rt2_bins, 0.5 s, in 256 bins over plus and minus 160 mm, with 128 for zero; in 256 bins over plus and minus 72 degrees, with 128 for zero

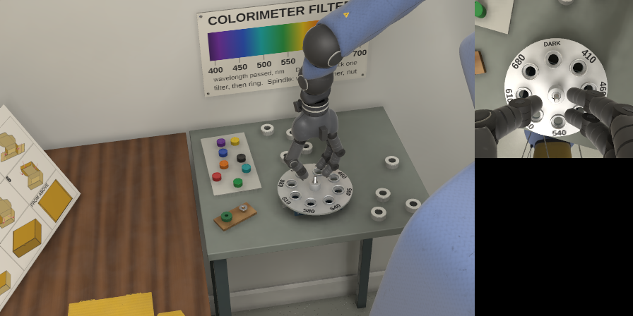R 638 -41 107, 0 0 -100, -10 -100 0, 30, tips 0 -27 176, 15 26 178, -15 26 178. Camera -438 681 1226, 69 -33 -64, -47 -88 -5

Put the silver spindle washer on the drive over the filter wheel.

0 128 128 128 128 128 128 37 128 84 131 128 172 129 128 173 129
